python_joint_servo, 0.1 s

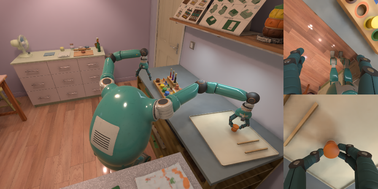R joints 121 45 102 76 81 94 -6, 389 -652 56, -2 3 -100, -4 100 3, 32, tips 0 -25 145, 12 25 146, -12 24 146. L joints 127 68 -72 102 -71 100 -26, 494 164 149, 0 0 -100, 0 -100 0, 126, tips 0 75 145, 12 -74 147, -12 -74 147. Torso joints 361. Base. Camera -563 -483 796, 70 44 -56, 54 -84 1
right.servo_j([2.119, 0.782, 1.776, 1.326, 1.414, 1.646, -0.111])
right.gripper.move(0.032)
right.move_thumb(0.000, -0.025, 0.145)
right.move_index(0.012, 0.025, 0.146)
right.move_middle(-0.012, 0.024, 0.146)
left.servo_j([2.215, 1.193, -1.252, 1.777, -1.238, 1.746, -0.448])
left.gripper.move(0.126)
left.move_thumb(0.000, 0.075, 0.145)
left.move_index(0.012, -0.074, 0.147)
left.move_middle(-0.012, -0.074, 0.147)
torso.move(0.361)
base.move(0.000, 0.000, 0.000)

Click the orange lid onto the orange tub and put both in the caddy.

right.servo_j([2.097, 0.780, 1.802, 1.328, 1.429, 1.629, -0.112])
right.gripper.move(0.016)
right.move_thumb(0.000, -0.008, 0.139)
right.move_index(0.012, 0.010, 0.142)
right.move_middle(-0.012, 0.009, 0.142)
left.servo_j([2.217, 1.188, -1.253, 1.773, -1.239, 1.747, -0.447])
